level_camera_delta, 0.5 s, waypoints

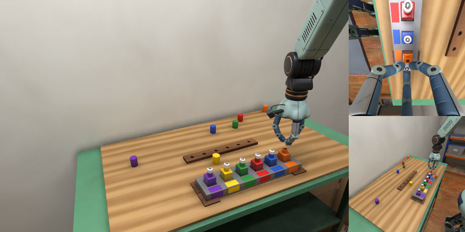R 356 403 640, 0 100 1, 17 -1 99, 10, tips 0 -13 146, 12 7 146, -11 6 146. Base. Camera 1376, -3 42 91, 100 6 0

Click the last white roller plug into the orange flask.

R500508502500500500490t500514492i481489488m518489488 B500500500
